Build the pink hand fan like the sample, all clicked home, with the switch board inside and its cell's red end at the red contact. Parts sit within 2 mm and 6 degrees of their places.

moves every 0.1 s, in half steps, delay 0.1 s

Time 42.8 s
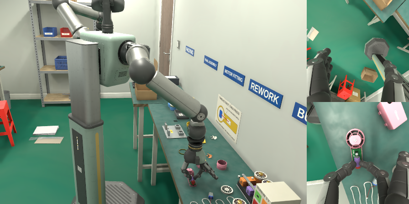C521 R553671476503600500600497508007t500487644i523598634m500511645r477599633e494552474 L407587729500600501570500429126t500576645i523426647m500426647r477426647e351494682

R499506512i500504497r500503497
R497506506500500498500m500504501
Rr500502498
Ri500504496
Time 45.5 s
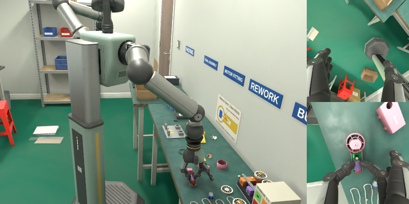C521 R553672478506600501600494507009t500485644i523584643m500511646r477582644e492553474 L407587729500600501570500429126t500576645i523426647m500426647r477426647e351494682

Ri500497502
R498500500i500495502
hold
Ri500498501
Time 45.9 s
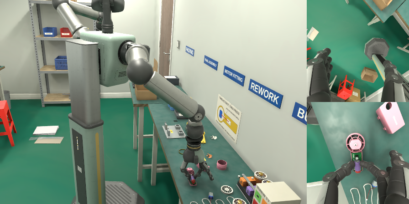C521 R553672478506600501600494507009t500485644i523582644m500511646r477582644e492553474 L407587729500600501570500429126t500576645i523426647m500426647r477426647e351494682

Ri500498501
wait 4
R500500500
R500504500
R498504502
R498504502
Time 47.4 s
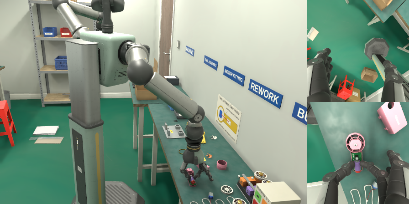C521 R553673478506600501600494507009t500485644i523577645m500511646r477582644e492553474 L407587729500600501570500429126t500576645i523426647m500426647r477426647e351494682

hold
R500496500t500499500
R500494500m500501500
R498488500t500497500m500503500
R500480502500498500500t500493500i500508496m500508500r500507496
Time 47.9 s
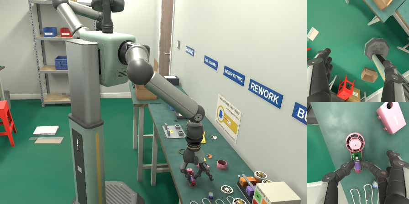C521 R553672478506600501600494507013t500483645i523577645m500513646r477582644e492553474 L407587729500600501570500429126t500576645i523426647m500426647r477426647e351494682

R502472504500482500500t500490500i500514492m500511500r500512493
R505466509500464500500t500488500i500514492m500513500r500512492
R507472513500446500500t500489500i500513491m500511500r500509493
R510482517500434500500t500493500i500512492r500505496e518478502
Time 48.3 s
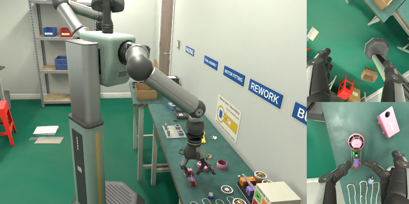C521 R554666479506600501598494521032t500474645i523589639m500524646r477593638e492548474 L407587729500600501570500429126t500576645i523426647m500426647r477426647e351494682

R514486518498426500500i500509493m500504500r500506495
R514488518498424500500i500506495
R512490517500424500500r500505496
R512492519500424500500i500502498e529482507
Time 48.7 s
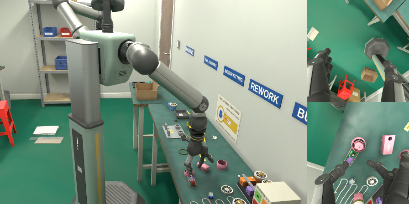C521 R556663483504600503572495569046t500467645i523600631m500531647r477594636e497542475 L407587729500600501570500429126t500576645i523426647m500426647r477426647e351493683

R512494519500422500500e533482509
R512494519500422500500r500504497e533482509
R512494519498422500500r500504497e533484509
R512494517498422500500r500504497e537484512
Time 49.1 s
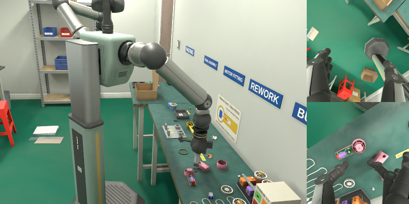C521 R559662487501600505521495598046t500467645i523602629m500531647r477597634e504538477 L407587729500600501570500429126t500576645i523426647m500426647r477426647e351494682

R512496517498422500500r500504496e535486512
R512496519500424500500e533490511
R512498519500422500500e531490511
R514498520500420500500e529490511
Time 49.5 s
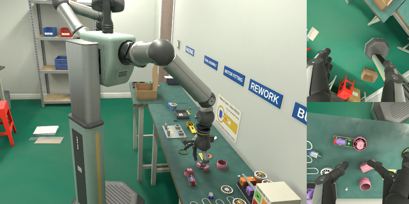C521 R562661492498600504463495593046t500467645i523602629m500531647r477601630e512535479 L407587729500600501570501429126t500576645i523426647m500426647r477426647e351494682

R512498519498424500500
R512498519498424500500
R512500519500422500500
R510500519500420500500
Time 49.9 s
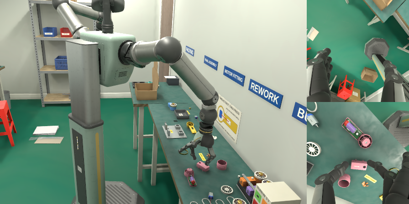C521 R565661496496600502417496556046t500467645i523602629m500531647r477603629e519533482 L407587729500600501570500429126t500576645i523426647m500426647r477426647e351494682

R510502517500422498500e517498508
R512502519500424498500e519504508
R512502519498426500500e523502510
R510504517498428500500e521500510
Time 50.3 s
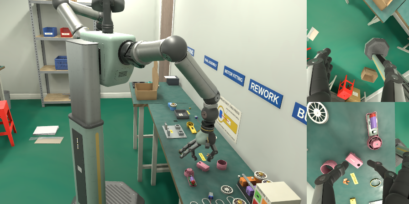C521 R567662500496600500400496499046t500467645i523602629m500531647r477603629e524532485 L407587729500600501570500429126t500576645i523426647m500426647r477426647e351494682

R508506517500436500500
R507506513500444500500
R505508509500458500500
R504508504500472500500
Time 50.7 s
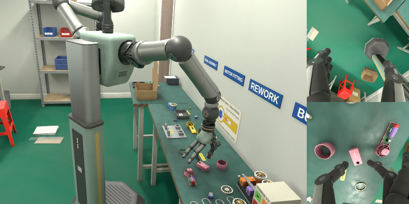C521 R570663504496600498413496451046t500467645i523602629m500531647r477603629e529532487 L407587729500600501570500429126t500576645i523426647m500426647r477426647e351494682

R502506502500486498500
R500504502500494498500
hold
hold
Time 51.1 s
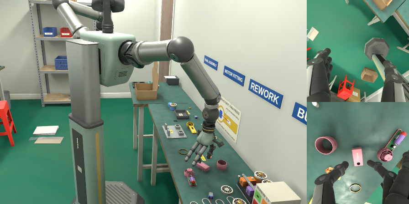C521 R570665504497600498420496440046t500467645i523602629m500531647r477603629e530533488 L407587729500600501570500429126t500576645i523426647m500426647r477426647e351494682

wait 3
Rt500502500i500489509m500499500r500489509
Ri500481513r500481513
Ri500481513r500481512
Ri500481511m500499500r500481510
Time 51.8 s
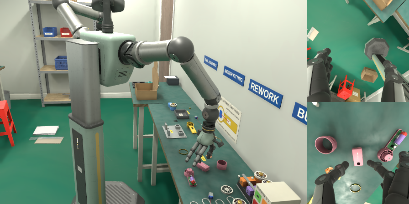C521 R570665505497600498420496440045t500468645i523594636m500530647r477594636e530533488 L407587729500600501570500429126t500576645i523426647m500426647r477426647e351494682

Ri500484507r500483507
Rr500485505
Ri500493502r500489503
Ri500493501r500490502
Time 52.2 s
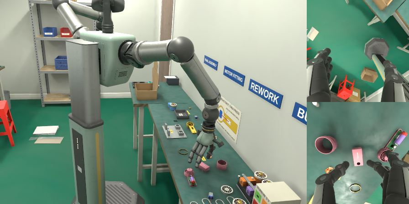C521 R570665505497600498420496440043t500469645i523573647m500530647r477572647e530533488 L407587729500600501570500429126t500576645i523426647m500426647r477426647e351494682

Ri500493501r500491501
Ri500493501r500492500
Ri500493500r500493500
Ri500493500r500493499
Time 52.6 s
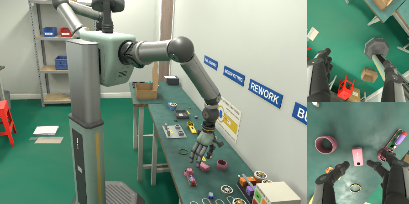C521 R570665505497600498420496440043t500469645i523565648m500530647r477560648e530533488 L407587729500600501570500429126t500576645i523426647m500426647r477426647e351494682

Ri500497500r500496500
R498500500i500497500r500496500
R496502498502500502500i500497500r500496500
R496510498506498505500
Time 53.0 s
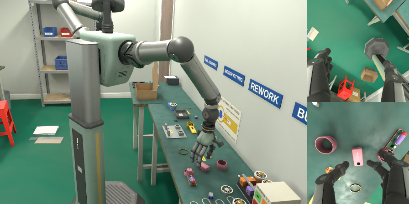C521 R570665505497600498420496440043t500469645i523559648m500530647r477554648e530533488 L407587729500600501570500429126t500576645i523426647m500426647r477426647e351494682

R498518496508496505500i500497500r500497499
R498524496506496505500i500497500r500498499
R498528498i500497500r500498499
R498526500i500497499
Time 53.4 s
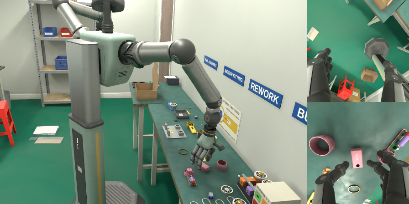C521 R570669504493600502422496438043t500469645i523555648m500530647r477549647e533535489 L407587729500600501570500429126t500576645i523426647m500426647r477426647e351494682

R500520498r500499500
R498512500i500497499
R498504500i500497499
R498500500i500496499
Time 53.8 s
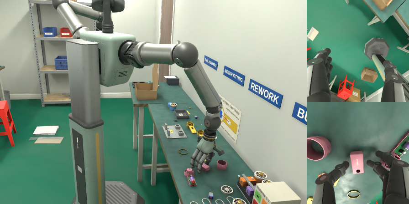C521 R570674504493600502422496438043t500469645i523551647m500530647r477548647e535538490 L407587729500600501570500429126t500576645i523426647m500426647r477426647e351494682

hold
Ri500499500
hold
Rt500509500m500494500
Rt500510500m500493499
Rt500510500m500493499
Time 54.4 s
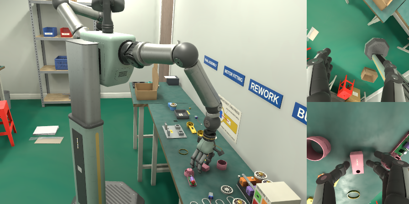C521 R570674504493600502422496438037t500472645i523548647m500527647r477548647e535538490 L407587729500600501570500429126t500576645i523426647m500426647r477426647e351494682

Rt500510499m500493499
Rt500510499m500494500
Rt500510499m500494500
Rt500510499m500493499
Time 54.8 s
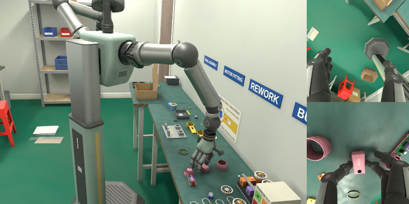C521 R570674504493600502422496438026t500480645i523548647m500524647r477548647e535538490 L407587729500600501570500429126t500576645i523426647m500426647r477426647e351494682

Rt500510498
Rt500511498
Rm500491498
Rm500490498
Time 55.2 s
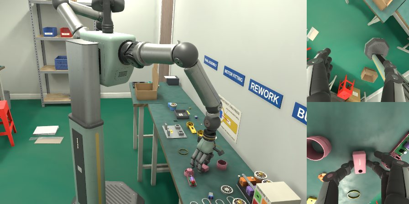C521 R570674504493600502422496438025t500483646i523548647m500526647r477548647e535538490 L407587729500600501570500429126t500576645i523426647m500426647r477426647e351494682

hold
hold
R498498498
R498492498
R496478500
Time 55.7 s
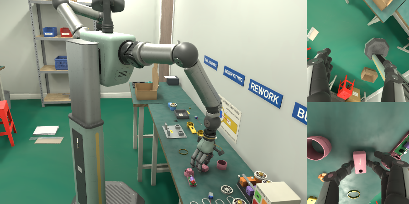C521 R570674504493600502422496438025t500484646i523548647m500527648r477548647e535538490 L407587729500600501570500429126t500576645i523426647m500426647r477426647e351494682

R494462497502502500500e477480490
R490448485502510500500e461468484
R481440470502522500500e452460483
R467446452502534500500e444458482
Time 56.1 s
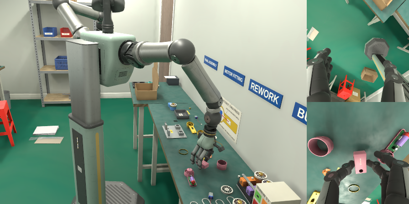C521 R569666502493600503420496440025t500484646i523548647m500527648r477548647e530534488 L407587729500600501570501429126t500576645i523426647m500426647r477426647e351494682

R458460437502544498500
R451478429502550498500
R453494429504550500500
R460508436504544500500
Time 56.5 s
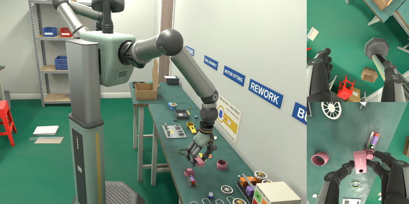C521 R561658490495600506405497468025t500484646i523548647m500527648r477548647e518526484 L407587729500600501570500429126t500576645i523426647m500426647r477426647e351494682

R467520448502538500500
R477526465500526500500e483520488
R488526481500514500500
R493518491
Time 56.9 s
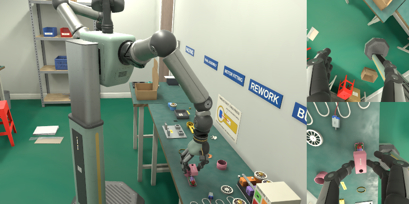C521 R554661478497600509400497496025t500484646i523548647m500527648r477548647e512528481 L407587729500600501570500429126t500576645i523426647m500426647r477426647e351494682

R496508498
R498502500498500500500
hold
hold
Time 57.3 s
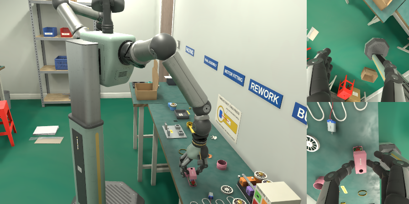C521 R554664477497600509400497499025t500484646i523548647m500527648r477548647e512530481 L407587729500600501570500429126t500576645i523426647m500426647r477426647e351494682

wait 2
R500500500
R500502502500498502500
R500504502500496504500
R502508502497494508500
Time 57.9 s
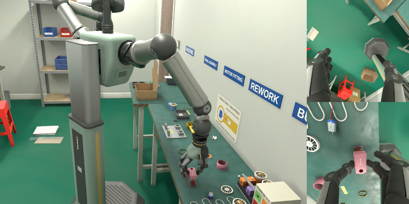C521 R554665477497600508400497498025t500484646i523548647m500527648r477548647e513530481 L407587729500600501570500429126t500576645i523426647m500426647r477426647e351494682

R502514502497492508500
R502520502497494506500
R500520500498496504500
R500520500
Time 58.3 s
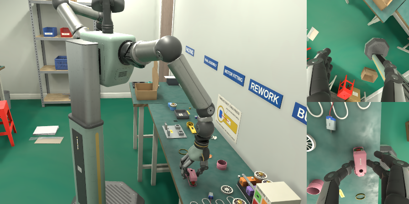C521 R554668478491599506401492494025t500484646i523548647m500527648r477548647e519532482 L407587729500600501570500429126t500576645i523426647m500426647r477426647e351494682

R498516498500500500500
R498512500
R498506500
hold
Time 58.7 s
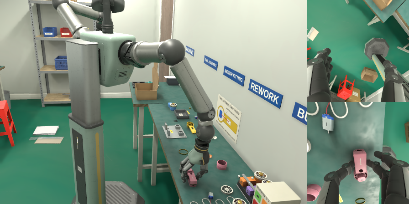C521 R554672477490599506401491493025t500484646i523548647m500527648r477548647e521535483 L407587729500600501570500429126t500576645i523426647m500426647r477426647e351494682

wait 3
Rt500504499m500494499
Rt500499500m500499500
R500498500m500501500
R498496500t500499500
R498492500t500499500m500501500
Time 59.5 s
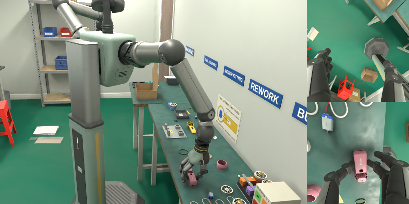C521 R554672477490599506401491493028t500483647i523548647m500529648r477548647e522535483 L407587729500600501570500429126t500576645i523426647m500426647r477426647e351494682

R498486500t500499500i500503500r500503500
R494476501496504496500t500493499i500528497m500502499r500528497
R488468501493508491500t500488498i500534495m500504498r500534495
R486474501491508489500t500490499i500540488m500503499r500533492
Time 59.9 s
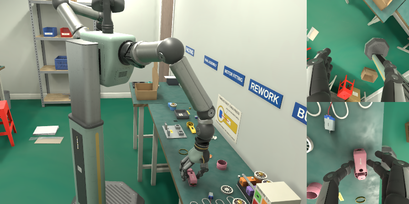C521 R554669477492600505401492494031t500481647i523555647m500530648r477555647e519533483 L407587729500600501570501429126t500576645i523426647m500426647r477426647e351494682

R486484501493508491500t500494499m500501499r500525489
Ri500518489m500499500r500521488
R498498500498502498500i500510492m500497500
Ri500507494m500497500r500508494
